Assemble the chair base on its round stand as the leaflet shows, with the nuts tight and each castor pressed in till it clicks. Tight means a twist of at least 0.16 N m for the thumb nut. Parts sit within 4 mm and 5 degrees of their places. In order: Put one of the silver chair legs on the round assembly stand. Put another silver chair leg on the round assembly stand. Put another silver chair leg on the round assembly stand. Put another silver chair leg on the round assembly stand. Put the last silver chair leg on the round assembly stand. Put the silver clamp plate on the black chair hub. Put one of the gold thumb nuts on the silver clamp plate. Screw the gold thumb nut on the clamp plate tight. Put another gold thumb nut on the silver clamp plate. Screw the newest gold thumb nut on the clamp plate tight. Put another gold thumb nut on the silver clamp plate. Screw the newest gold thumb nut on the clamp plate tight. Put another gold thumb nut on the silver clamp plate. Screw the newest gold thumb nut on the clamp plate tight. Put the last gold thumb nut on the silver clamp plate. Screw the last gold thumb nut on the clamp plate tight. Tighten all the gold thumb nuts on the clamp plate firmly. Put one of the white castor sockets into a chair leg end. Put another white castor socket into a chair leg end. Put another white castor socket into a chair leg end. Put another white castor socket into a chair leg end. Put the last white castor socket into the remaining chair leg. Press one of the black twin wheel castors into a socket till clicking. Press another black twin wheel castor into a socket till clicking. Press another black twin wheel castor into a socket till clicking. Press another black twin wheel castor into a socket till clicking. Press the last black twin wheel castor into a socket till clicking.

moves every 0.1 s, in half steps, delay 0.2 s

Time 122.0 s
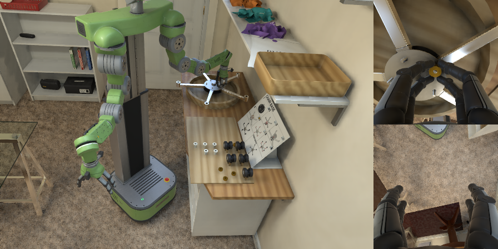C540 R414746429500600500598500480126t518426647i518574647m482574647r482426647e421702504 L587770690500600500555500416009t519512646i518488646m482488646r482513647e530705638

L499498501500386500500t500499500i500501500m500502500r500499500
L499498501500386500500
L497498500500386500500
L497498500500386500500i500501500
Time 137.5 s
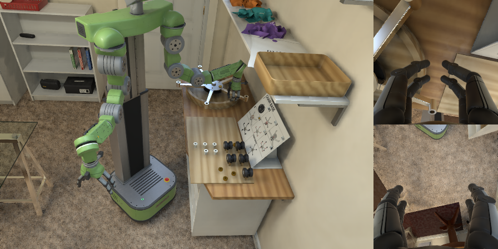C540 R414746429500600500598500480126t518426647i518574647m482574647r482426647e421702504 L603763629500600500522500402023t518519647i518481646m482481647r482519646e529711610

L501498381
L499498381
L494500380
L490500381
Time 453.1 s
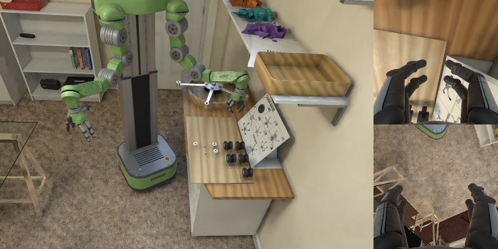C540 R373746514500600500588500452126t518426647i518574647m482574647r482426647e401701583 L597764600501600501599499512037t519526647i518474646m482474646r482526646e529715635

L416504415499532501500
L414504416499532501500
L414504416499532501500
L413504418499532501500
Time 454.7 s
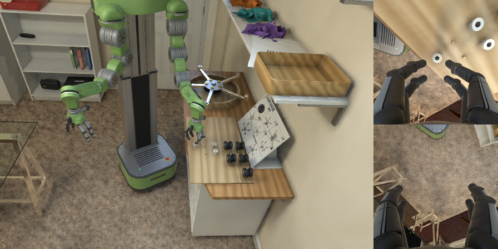C540 R372746513500600500588500452126t518426647i518574647m482574647r482426647e401701583 L530775538501600502576501435037t519526647i518474646m482474646r482526646e508714611

L501500504
hold
hold
hold
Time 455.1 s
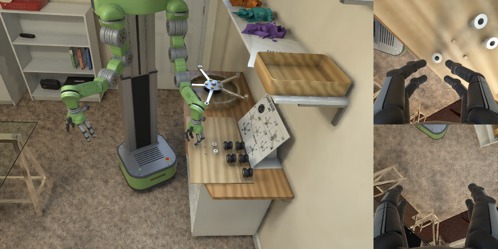C540 R372746513500600500588500452126t518426647i518574647m482574647r482426647e401701583 L530775538501600501576500435037t519526647i518474646m482474646r482526646e508714612

hold
hold
L504500504
hold
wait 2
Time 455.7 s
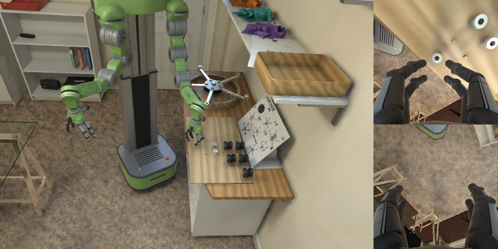C540 R372746513500600500588500452126t518426647i518574647m482574647r482426647e401701583 L530775538501600501576500435037t519526647i518474646m482474646r482526646e508714612

L503508503499512501500
L503518503499524501500
L503528503499520501500
L501534501
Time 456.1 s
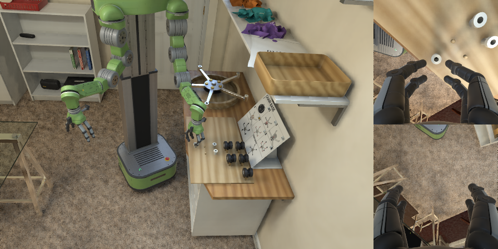C540 R372746513500600500588500452126t518426647i518574647m482574647r482426647e401701583 L530777538500600500570500428037t519526647i518474646m482474646r482526646e508714612

L500530503500502500500
L500522503
L500512503
L500504503
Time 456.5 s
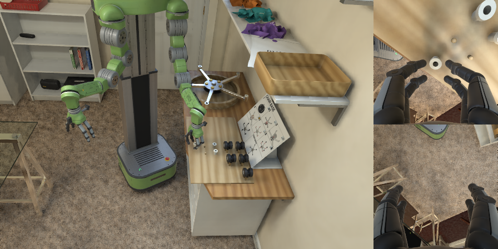C540 R372746513500600500588500452126t518426647i518574647m482574647r482426647e401701583 L530784538500600501567501426037t519526647i518474646m482474646r482526646e509715612

hold
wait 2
L500500500
hold
L499498501
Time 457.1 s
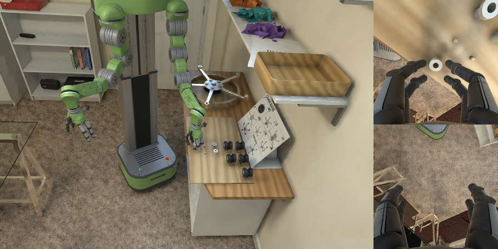C540 R372746513500600500588500452126t518426647i518574647m482574647r482426647e401701583 L530785538500600500567500426037t519526647i518474646m482474646r482526646e509715612

hold
hold
hold
Lt500494499i500505500m500505500r500495500
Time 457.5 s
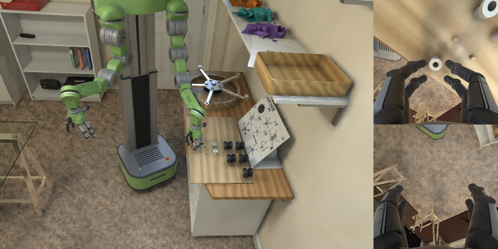C540 R372746513500600500588500452126t518426647i518574647m482574647r482426647e401701583 L530785538500600500567500426036t519526647i518474646m482474646r482526646e508715611

Lt500488499i500511500m500511500r500490500
Lt500487500i500511500m500512500r500489500
Lt500496500m500508500
Lt500497498i500508497m500506497r500494498
Lt499489494i500518492m500513493r500487493
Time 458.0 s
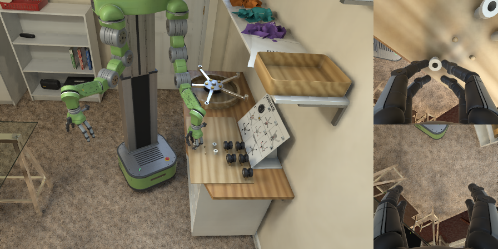C540 R372746513500600500588500452126t518426647i518574647m482574647r482426647e401701583 L530785538500600500567500426021t519517647i518480647m482485647r482516646e508715611

Lt499481491i500526487m500522488r500478488
Lm500518491r500482491
Lt500480491i500526488m500514494r500486494
hold
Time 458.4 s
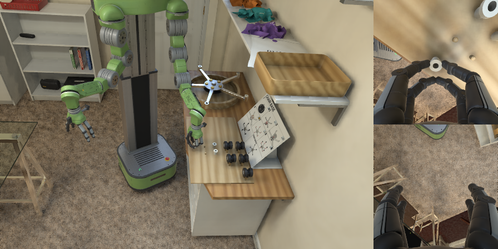C540 R372746513500600500588500452126t518426647i518574647m482574647r482426647e401701583 L530785538500600500567500426019t518517646i518483646m482495641r482506641e508715611

hold
hold
Lt500490497i500514496m500507497r500493497
Lt499500500i500501500m500500499r500499500
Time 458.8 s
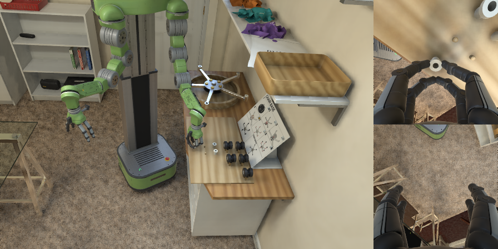C540 R372746513500600500588500452126t518426647i518574647m482574647r482426647e401701583 L530785538500600500567500426018t518517646i518483646m482495642r482506642e508715611

Lt500501500i500499500m500499500r500501500
Lt500502500m500499500r500502500
Lt500502500i500499500m500499500
Lt500502500i500498500m500498500r500502500
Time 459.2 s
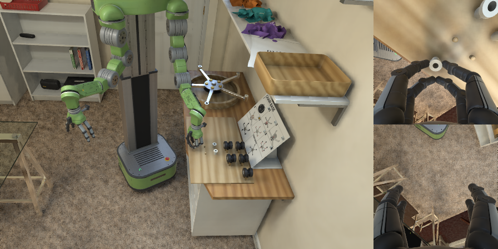C540 R372746513500600500588500452126t518426647i518574647m482574647r482426647e401701583 L530785538500600500567500426023t518519646i518480646m482493642r482508642e508715611

Lt500507500i500492500m500487502r500512502
Li500493500m500484503r500515503
Lt500504500i500496500m500485503r500514503
Li500499500m500491502r500509502
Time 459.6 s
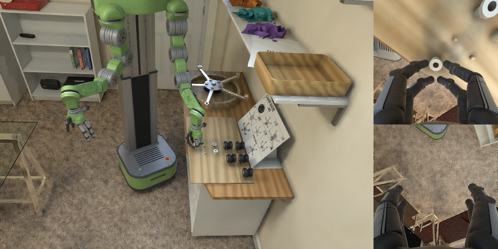C540 R372746513500600500588500452126t518426647i518574647m482574647r482426647e401701583 L530785538500600500567500426034t518525647i518475646m482484644r482516644e508715611

Lm500495501
Lm500497501r500503501
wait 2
L500500500
hold
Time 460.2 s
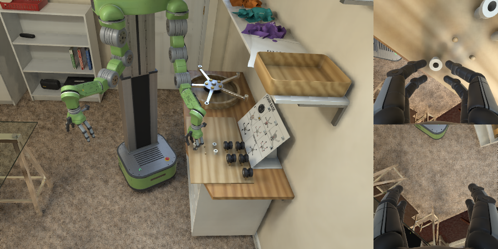C540 R372746513500600500588500452126t518426647i518574647m482574647r482426647e401701583 L530785538500600500567500426036t518526647i518474646m482474646r482526646e508715611

L499498501
hold
hold
hold
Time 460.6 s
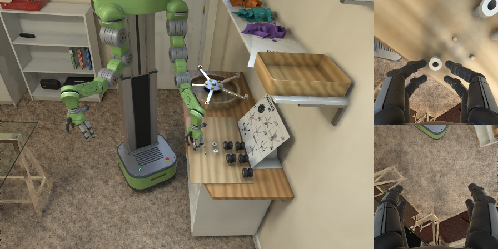C540 R372746513500600500588500452126t518426647i518574647m482574647r482426647e401701583 L530785537500600500567500426036t518526647i518474646m482474646r482526646e508715611

Lt501495500i500505500m500505500r500495500
Lt501489500i500511500m500511500r500489500
Lt500488500i500512500m500512500r500488500
Lt500497500i500502500m500502500r500498500
Lt500495498i500509497m500507497r500493497
Lt500488494i500520491m500516492r500484492
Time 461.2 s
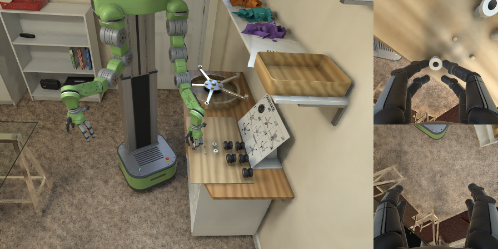C540 R372746513500600500588500452126t518426647i518574647m482574647r482426647e401701583 L530785537500600500567500426021t519518647i518481647m482483647r482516647e508715611

Lt500481491i500528487m500525488r500475488
Lm500519491r500481491
Lt500481491i500528487m500514493r500486493
Lt500481492
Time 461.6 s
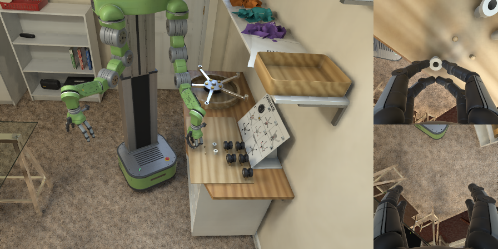C540 R372746513500600500588500452126t518426647i518574647m482574647r482426647e401701583 L530785537500600500567500426018t519517646i518482646m482494641r482505641e508715611

hold
hold
L500496503499500499500
L500492503
L501488501
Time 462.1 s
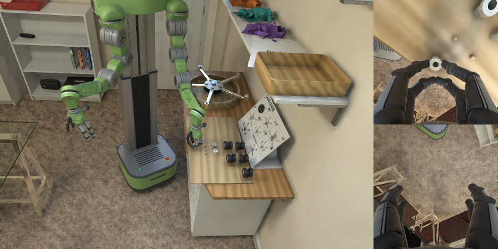C540 R372746513500600500588500452126t518426647i518574647m482574647r482426647e401701583 L530785537500600500567500426018t519516646i518482646m482495641r482505641e508715611

L501482501
L500470503
L500460503
L500454503
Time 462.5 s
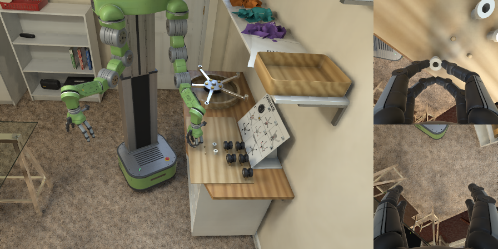C540 R372746513500600500588500452126t518426647i518574647m482574647r482426647e401701583 L530781537500600500567500426017t519516646i518483646m482495641r482505641e508715612

L500456503
L500474503
hold
hold
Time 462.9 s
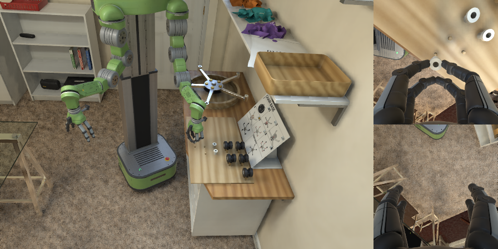C540 R372746513500600500588500452126t518426647i518574647m482574647r482426647e401701583 L530773537500600500567499426018t519517646i518483646m482495641r482505641e508714612

hold
hold
B501499505
B503497515
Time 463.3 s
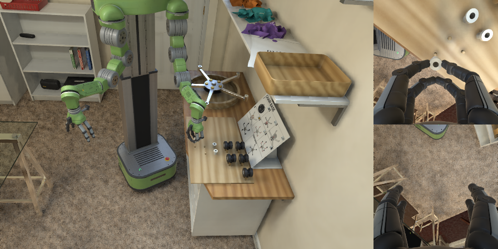C540 R372746513500600500588500452126t518426647i518574647m482574647r482426647e401701583 L530773537500600500567500426018t519517646i518483646m482495641r482505641e508714612

B505495526
B507493536
B510491545
B512489554
